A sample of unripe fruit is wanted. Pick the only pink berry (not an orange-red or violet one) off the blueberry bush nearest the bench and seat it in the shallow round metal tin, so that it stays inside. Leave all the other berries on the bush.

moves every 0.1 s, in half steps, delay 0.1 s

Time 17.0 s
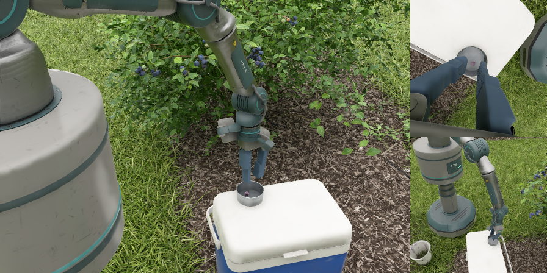C533 R527694492500599487412494453024e490549461

R499450498
R500476500
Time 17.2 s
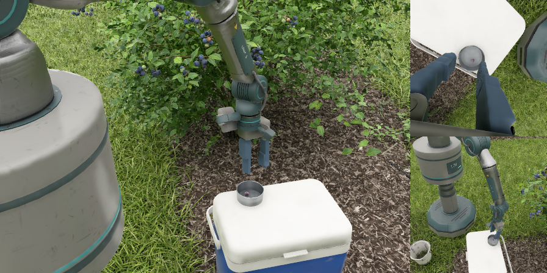C533 R527684492500599487412494454045e491541462

hold
hold
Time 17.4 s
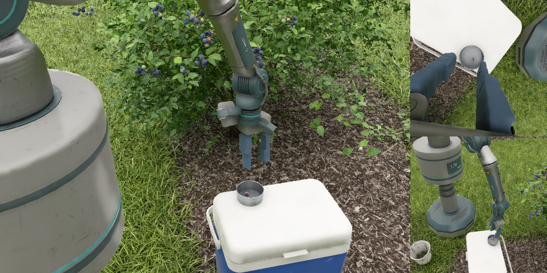C533 R527681491500599487412494454045e491538462

hold
hold
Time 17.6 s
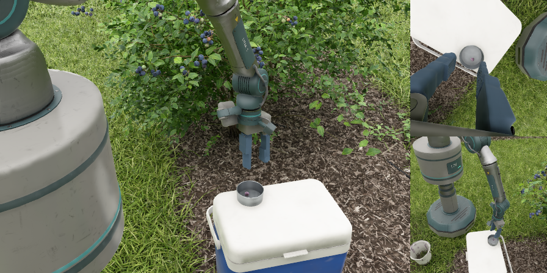C533 R527681492499599487412493454045e491538462

hold
hold
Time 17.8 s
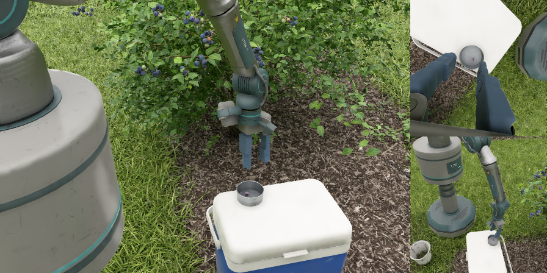C533 R527681492499599486412493454045e491538462

hold
hold
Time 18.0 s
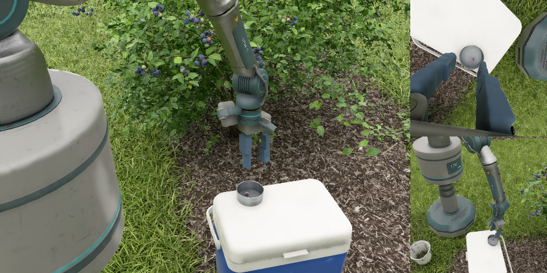C533 R527681492499599486412493454045e491538462

hold
hold
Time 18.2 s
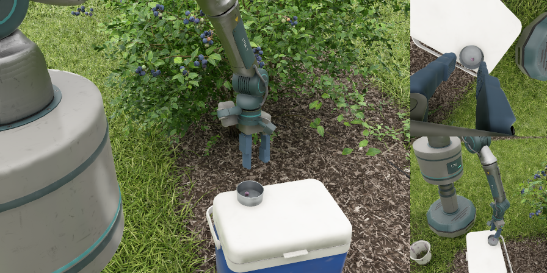C533 R527681492499599486412493454045e491538462

done
